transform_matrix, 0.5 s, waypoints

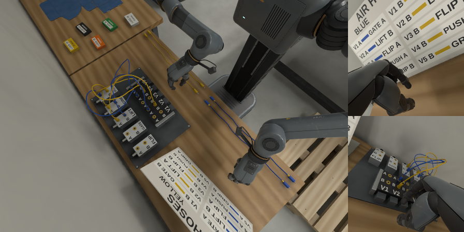R 508 -63 126, 6 -3 -100, 94 -33 7, 10, tips 17 28 124, 25 65 125, 6 44 75, -13 40 67. L 560 367 70, 2 5 -100, -92 -38 -4, 11, tips 16 -27 124, 25 -65 125, 6 -44 75, -13 -40 67. Base. Camera 729 240 754, -18 -29 -94, -78 62 -5
right matrix: 0.328 0.943 0.060 0.508 0.945 -0.327 -0.029 -0.063 -0.007 0.066 -0.998 0.126; gripper: 0.010; thumb: 0.017 0.028 0.124; index: 0.025 0.065 0.125; middle: 0.006 0.044 0.075; ring: -0.013 0.040 0.067
left matrix: 0.383 -0.923 0.018 0.560 -0.923 -0.382 0.050 0.367 -0.039 -0.036 -0.999 0.070; gripper: 0.011; thumb: 0.016 -0.027 0.124; index: 0.025 -0.065 0.125; middle: 0.006 -0.044 0.075; ring: -0.013 -0.040 0.067
base: 0.000 0.000 0.000

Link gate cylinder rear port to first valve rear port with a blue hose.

right matrix: 0.262 0.965 0.020 0.427 0.798 -0.205 -0.567 0.043 -0.543 0.165 -0.823 0.080; thumb: 0.017 0.027 0.124; index: 0.025 0.066 0.126
left matrix: 0.264 -0.964 0.027 0.435 -0.789 -0.199 0.582 0.523 -0.555 -0.174 -0.813 0.071; gripper: 0.010; thumb: 0.016 -0.028 0.124; index: 0.025 -0.064 0.125; ring: -0.013 -0.040 0.066
